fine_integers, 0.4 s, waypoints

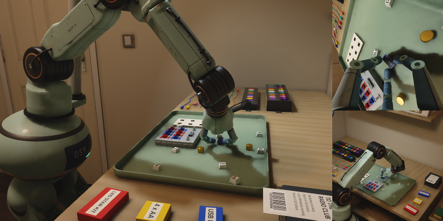R 528 61 30, -3 64 -77, 3 -77 -64, 29, tips 0 -23 147, 20 12 147, -20 11 147. Base. Camera 644 -768 352, -32 91 -27, 95 32 -4
52792,6092,3039,-24428,-440,210,2947,0,-2264,14704,1983,1160,14666,-1951,1138,14685,0,0,0

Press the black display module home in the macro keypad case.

52830,6077,2072,-24431,-433,209,2998,0,-2263,14709,1953,1110,14711,-2015,1099,14606,-12,19,0
